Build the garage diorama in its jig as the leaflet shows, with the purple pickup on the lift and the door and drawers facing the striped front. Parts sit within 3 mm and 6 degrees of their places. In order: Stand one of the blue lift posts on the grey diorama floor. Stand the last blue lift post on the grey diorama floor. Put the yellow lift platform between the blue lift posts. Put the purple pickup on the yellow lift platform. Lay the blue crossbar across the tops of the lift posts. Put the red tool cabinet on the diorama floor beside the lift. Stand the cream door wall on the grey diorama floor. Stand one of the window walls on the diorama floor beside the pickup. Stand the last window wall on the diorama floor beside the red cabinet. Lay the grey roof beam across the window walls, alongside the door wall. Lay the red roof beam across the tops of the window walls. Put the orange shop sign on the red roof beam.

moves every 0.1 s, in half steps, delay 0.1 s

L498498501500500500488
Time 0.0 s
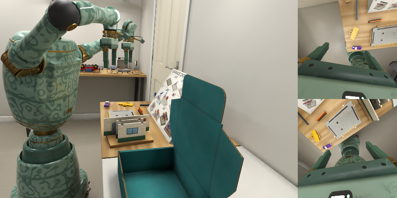C517 R452533479500600500487500401110e428485412 L467536559501600500488500401110e430501618

L507504501500498500500
L519514502500496500477
L537526502500492500500
L555538502500488500480
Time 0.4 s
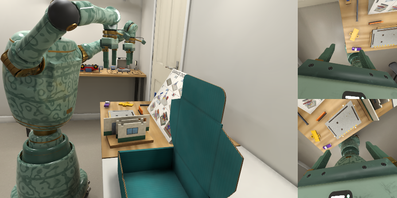C517 R452533479500600500487500401110e428485412 L470538559500600500490500400075e431501618

R497498499 L569548504500484500500
L579554506499482498487
L581556507499482498500
L581556507501482497490
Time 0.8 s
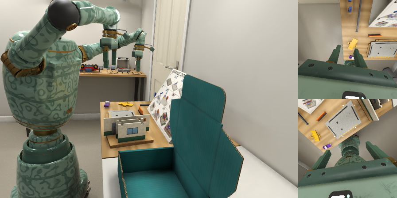C517 R452533479500600500487500401110e428485412 L487551561500600499504499400042e439508613

L583556506501482497500
L582556505499482498500
L580556505499482498500
L576556505501482497500
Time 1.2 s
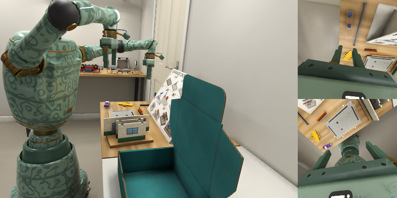C517 R452533479500600500487500401110e428485412 L505563562499600500517500402032e448514605

L560552504501486497500
L539544503501490497500
L521534503501494497500
L510522502499496498500
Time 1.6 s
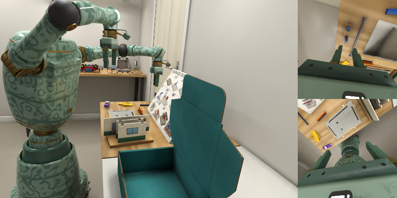C517 R452533479500600500487500401110e428485412 L514573563499600500526501403032e452520599

L504512498499498498500
hold
hold
L498498501
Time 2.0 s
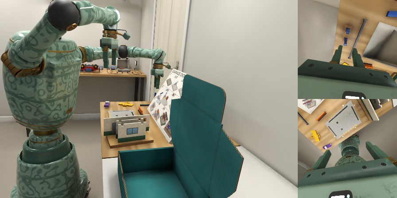C517 R452533479500600500487500401110e428485412 L515575563500600500527500404032e453521599

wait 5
L498496501
hold
hold
L498502501
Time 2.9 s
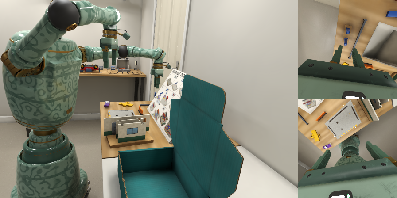C517 R452533479500600500487500401110e428485412 L515575563500600500527500404032e452521599

L495514504500498500500
L494528510
L495542509500498500500
L497550504
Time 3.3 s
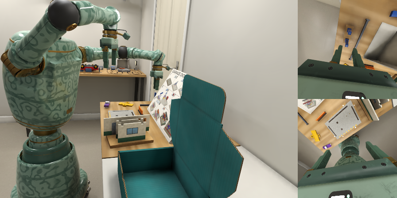C517 R452533479500600500487500401110e428485412 L514581564500600500528500404032e452524601

L498544501
L498534501
L498522501
L497514499
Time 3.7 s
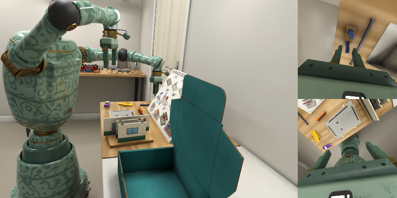C517 R452533479500600500487500401110e428485412 L514589565500600500528500404032e452528601

L499508498
hold
hold
L498498501500500500476
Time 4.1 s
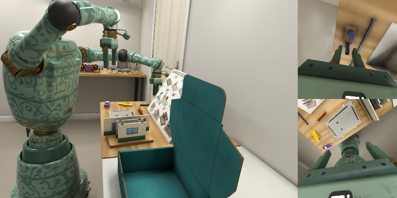C517 R452533479500600500487500401110e428485412 L514590564500600500528500404032e452528601

hold
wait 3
L500498500500500500497
L500498500500500500504
hold
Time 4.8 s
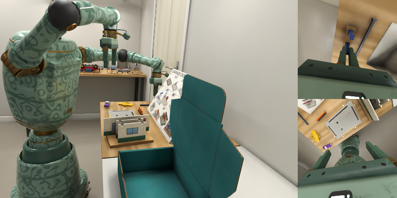C517 R452533479500600500487500401110e428485412 L514590564500600500528500404009e452528600

hold
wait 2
R492498484 L498482501
R483496464 L497466499
R470492439 L491456486
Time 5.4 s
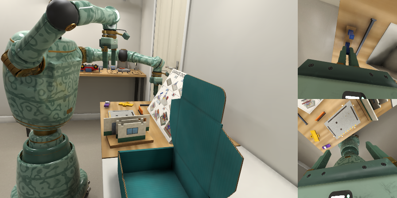C517 R450533476500600500487500401110e426485408 L514587565500600500528500404009e452527601

R462490418 L482454473
R456490406 L468464449
R454490400 L457478425
R454490400 L451488413500502500500
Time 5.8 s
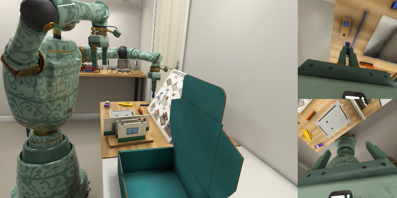C517 R441531456500600500487500401110e413488390 L508579554500600500528500404009e452522599

R453490398 L447492410
R451490399 L446494408499502503500
R454492405 L446494408
R464502422 L446496408
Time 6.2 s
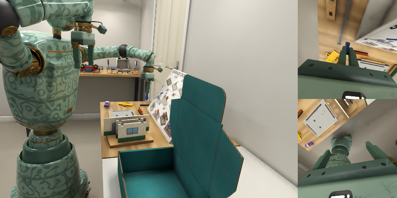C517 R431529435500600501488501401110e395494375 L497578534500600500527501404009e456519592

R474514442 L447494410500502500500
R484518468 L448494412
R493516486 L448496412498502501500
R498510496 L449496414
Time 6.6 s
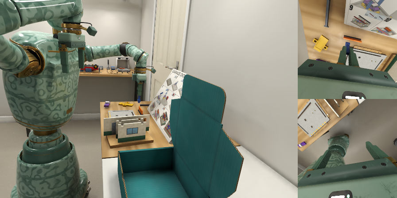C517 R427533427499600500488500401110e388500371 L486577514500600501525501403009e459515580

L448496412
L452500414499502498500
R498498501 L456508423
L469520446
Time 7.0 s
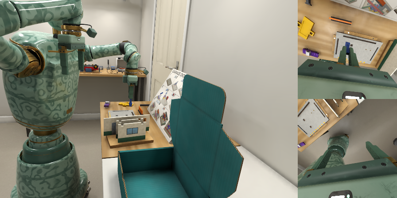C517 R427533427499600500488500401110e388500370 L475577495501600500524500403009e461513565

L482528468498502501500
L492526488
L497520499
L498512501
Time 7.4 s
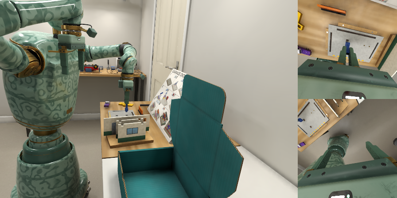C517 R427533427499600500488500401110e388500371 L473582491500600500524500403009e462516561

L498508501
L500504500
hold
hold
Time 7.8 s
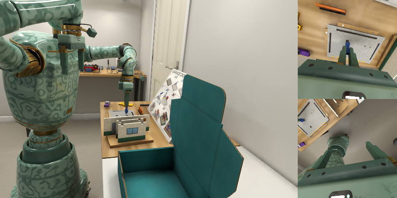C517 R427533427499600500488500401110e388500371 L473584491500600500524500403009e462517561

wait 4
L499500503
L501502502500498500500
L501506502
L501506502500498500500
L501506502
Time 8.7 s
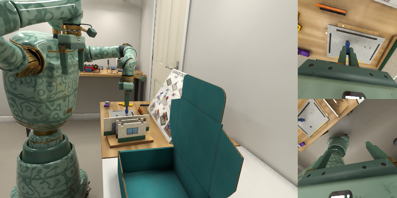C517 R427533427499600500488500401110e388500371 L473585491500600500524500403009e462518561

L501508502
L500510500
L498510501
L498510501
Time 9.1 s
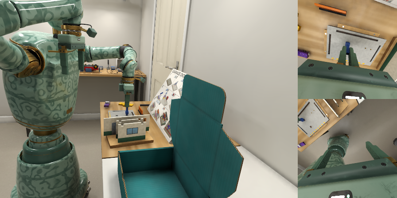C517 R427533427499600500488500401110e388500371 L474587491500600500525500403009e462519562

L500510500
L500508500
hold
hold
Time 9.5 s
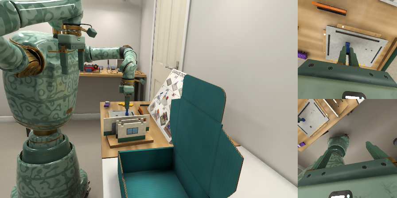C517 R427533427499600500488500401110e388500371 L474589491500600500525500403009e462520561

L498500501500500500513
hold
hold
hold
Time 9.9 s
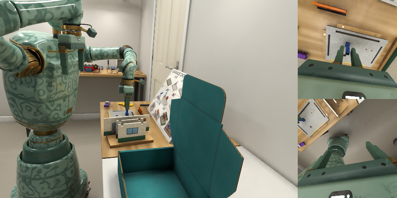C517 R427533427499600500488500401110e388500371 L474589491500600500525500403022e462520561

L500490500
L500472500
L502456504
L505448511
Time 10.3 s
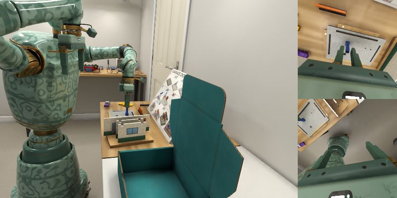C517 R427533427499600500488500401110e388500371 L474584492500600500525500403022e462517562

L519454531
L539466557500498500500
L553478577
L560484587
